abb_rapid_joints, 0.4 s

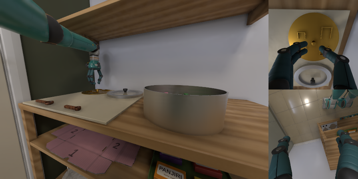R joints 128 128 -57 135 133 -111 -44, 247 -363 221, 0 1 -100, 0 100 1, 126, tips 0 -75 146, 12 74 147, -12 74 147. L joints 104 85 -71 38 -84 95 -12, 541 638 78, 0 1 -100, 99 17 1, 31, tips 0 25 146, 12 -24 147, -12 -24 147. Torso joints 360. Base. Head 34 9. Camera 169 52 121, 82 56 -15, 57 -83 0
T_ROB_R: MoveAbsJ [128.1,128.3,-56.9,135.1,133.4,-111.1,-44.3], vmax, fine, tool0;
T_ROB_R: g_MoveTo 126.1;
T_ROB_R: Set_thumb [0.0,-74.9,145.6];
T_ROB_R: Set_index [11.5,73.6,146.7];
T_ROB_R: Set_middle [-11.5,73.6,146.7];
T_ROB_L: MoveAbsJ [103.8,85.0,-71.3,37.8,-84.2,95.0,-12.3], vmax, fine, tool0;
T_ROB_L: g_MoveTo 31.5;
T_ROB_L: Set_thumb [0.0,25.0,145.7];
T_ROB_L: Set_index [11.5,-23.6,146.7];
T_ROB_L: Set_middle [-11.5,-23.6,147.0];
Set_torso [360.5];
Set_base [0.0,0.0,0.0];
Set_head [34.4,8.6];

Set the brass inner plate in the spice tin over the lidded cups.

T_ROB_L: MoveAbsJ [100.0,84.6,-70.9,39.8,-82.6,91.7,-10.7], vmax, fine, tool0;
T_ROB_L: g_MoveTo 21.6;
T_ROB_L: Set_thumb [0.0,18.8,144.7];
T_ROB_L: Set_index [11.5,-18.5,145.7];
T_ROB_L: Set_middle [-11.5,-18.6,146.0];
Set_base [0.1,0.0,0.0];
